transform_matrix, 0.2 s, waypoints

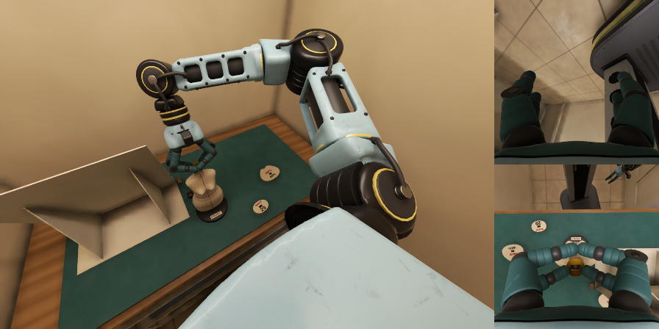R 384 -155 1130, -39 11 -92, 26 97 0, 0, tips 19 -5 108, 19 8 109, -19 15 109, -19 -18 109. L -79 289 505, -42 -12 -90, 62 -76 -19, 112, tips 19 66 131, 19 -66 131, -19 -66 131, -19 66 131. Base. Head -46 50. Camera 105 -55 1479, 44 -46 -77, -72 -70 0
right matrix: -0.886 0.258 -0.386 0.384 0.235 0.966 0.106 -0.155 0.400 0.004 -0.916 1.130; gripper: 0.000; thumb: 0.019 -0.005 0.108; index: 0.019 0.008 0.109; middle: -0.019 0.015 0.109; ring: -0.019 -0.018 0.109
left matrix: 0.659 0.624 -0.419 -0.079 0.640 -0.758 -0.123 0.289 -0.395 -0.187 -0.899 0.505; gripper: 0.112; thumb: 0.019 0.066 0.131; index: 0.019 -0.066 0.131; middle: -0.019 -0.066 0.131; ring: -0.019 0.066 0.131
base: 0.000 0.000 0.000
head: -0.797 0.880

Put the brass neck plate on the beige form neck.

right matrix: -0.885 0.262 -0.386 0.386 0.239 0.965 0.108 -0.156 0.401 0.003 -0.916 1.127; thumb: 0.019 -0.003 0.108; index: 0.019 0.006 0.107; middle: -0.019 0.011 0.107; ring: -0.019 -0.015 0.107
left matrix: 0.659 0.624 -0.420 -0.078 0.640 -0.759 -0.124 0.289 -0.396 -0.187 -0.899 0.505
